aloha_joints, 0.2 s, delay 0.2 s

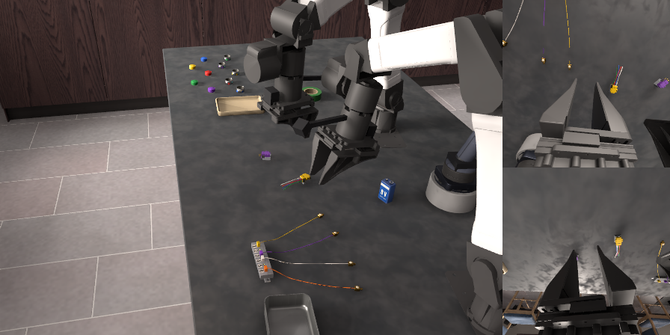R joints 32 12 99 69 90 7, 298 -147 87, 1 0 -100, -41 91 -1, 37. L joints 64 19 96 64 102 -93, 288 11 76, 20 8 -98, 39 -92 1, 32. Camera 459 740 599, -5 -82 -57, -100 5 1
[1.120, 0.326, 1.678, 1.118, 1.786, -1.625, 0.43, 0.554, 0.207, 1.729, 1.196, 1.578, 0.131, 0.49]

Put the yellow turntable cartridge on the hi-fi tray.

[0.995, 0.044, 1.960, 1.087, 1.779, -1.751, 0.43, 0.722, 0.383, 1.588, 1.175, 1.576, 0.301, 0.49]
